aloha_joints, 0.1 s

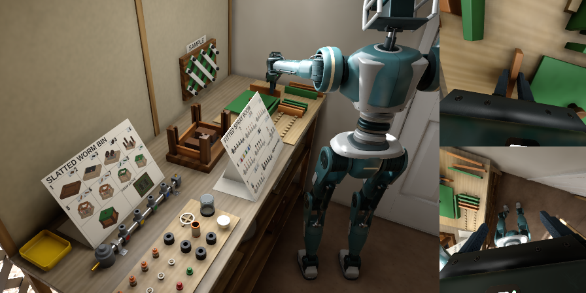R joints 143 25 -112 88 -43 96 -124, 404 -103 1332, 0 0 -100, 0 -100 0, 110. L joints 71 32 -83 43 -99 76 -107, 598 336 892, 0 0 -100, -87 48 0, 20. Torso joints 489. Base. Camera -1241 632 1835, 80 1 -59, 1 -100 -1
[1.232, 0.552, -1.441, 0.755, -1.734, 1.328, -1.873, 0.18, 2.504, 0.433, -1.957, 1.539, -0.752, 1.681, -2.157, 1.00, 0.489, 0.000, 0.000, 0.000]

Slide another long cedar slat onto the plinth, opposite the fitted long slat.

[1.233, 0.552, -1.441, 0.755, -1.734, 1.328, -1.873, 0.00, 2.504, 0.433, -1.957, 1.539, -0.752, 1.681, -2.158, 1.00, 0.489, 0.000, 0.000, 0.000]
